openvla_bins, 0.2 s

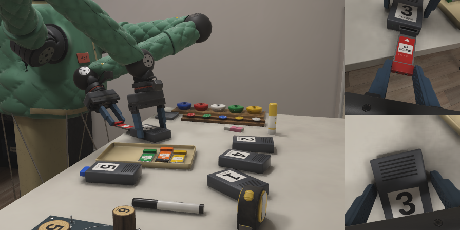R -62 49 1172, 18 98 6, -69 17 -70, 84. L -185 18 1274, 58 71 -40, -70 17 -70, 33. Camera 336, 0 -97 -23

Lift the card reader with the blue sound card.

128 116 123 128 128 128 196 128 118 124 128 129 129 51
